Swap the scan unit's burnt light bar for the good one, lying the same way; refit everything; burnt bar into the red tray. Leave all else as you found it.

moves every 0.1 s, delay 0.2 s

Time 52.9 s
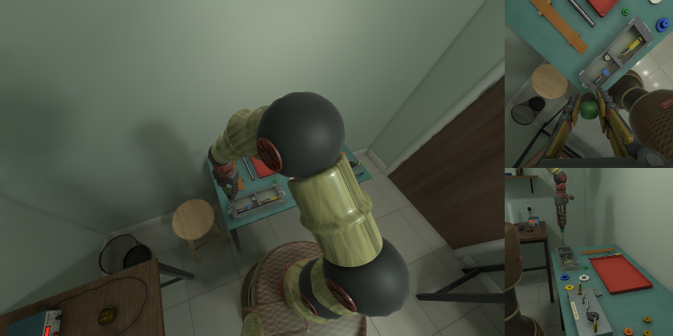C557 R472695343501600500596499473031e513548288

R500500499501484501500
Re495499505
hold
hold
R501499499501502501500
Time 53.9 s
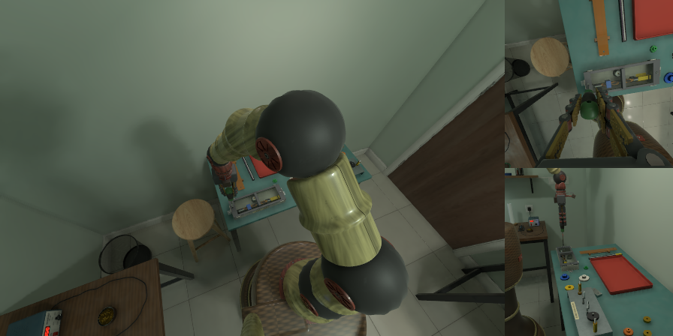C557 R471693343500600501598499522031e514546287

R522492506501556500500
R522497507501558500500
R522499507501559500500
R522499506500559500500
R523499506500559500500
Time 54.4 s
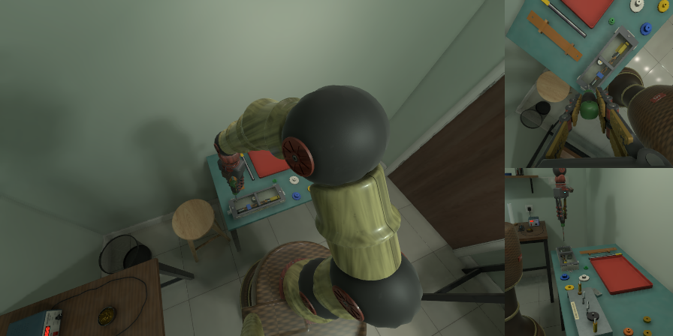C557 R479684346500600501584500445031e520542283

R523499506501559500500
R523500506501559500500
R522499506501558500500
R522499506501558500500
R522499506501559500500
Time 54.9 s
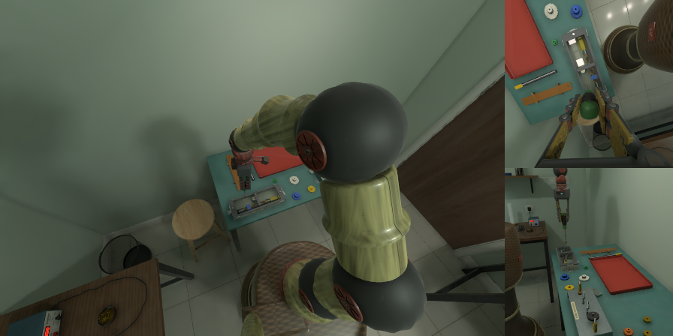C557 R490684350500600501494501400031e525542283

R522500506500559500500
R522500507500559500500
R522499507500559500500
R522499506501559500500
R523499505501559499500
